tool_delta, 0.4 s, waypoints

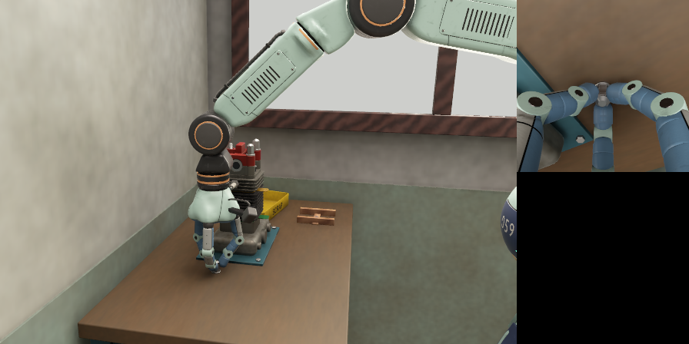R -79 389 830, 1 100 1, -95 1 -32, 8, tips 0 -13 146, 11 6 146, -10 6 146. Base. Camera 411, 0 25 97, 100 -1 0

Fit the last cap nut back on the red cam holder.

R500500484500500500492t500509495i488493493m512492492 B500500500
